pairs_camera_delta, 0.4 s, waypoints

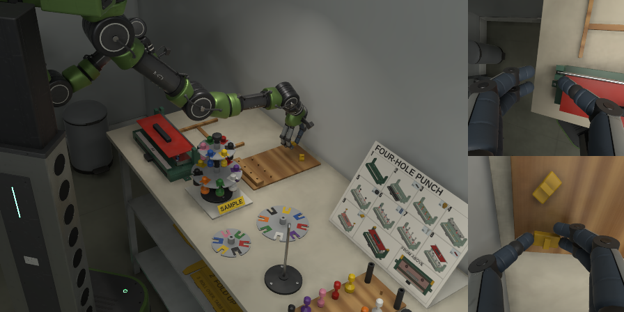R 220 -50 2112, -5 82 57, -72 36 -59, 28, tips 0 -24 145, 12 18 145, -12 23 147. L -289 -281 2109, 7 50 86, 54 71 -46, 30, tips 0 24 145, 12 -23 147, -12 -23 147. Base. Camera 2038, 2 -81 -58

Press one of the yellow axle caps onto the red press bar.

R: position x=-11 y=-9 z=+1 rotation rx=+0.5 ry=-1.4 rz=+0.3 grip=-15 thumb thumb_x=+0 thumb_y=+4 thumb_z=-1 index index_x=+0 index_y=+1 index_z=+0 middle middle_x=+0 middle_y=-8 middle_z=-2 | L: position x=+8 y=-3 z=+4 rotation rx=+1.7 ry=+4.2 rz=+1.1 grip=+13 thumb thumb_x=+0 thumb_y=+8 thumb_z=+0 index index_x=+0 index_y=-8 index_z=+0 middle middle_x=+0 middle_y=-8 middle_z=+0 | base forward=+0 left=+0 turn_left=+0.0
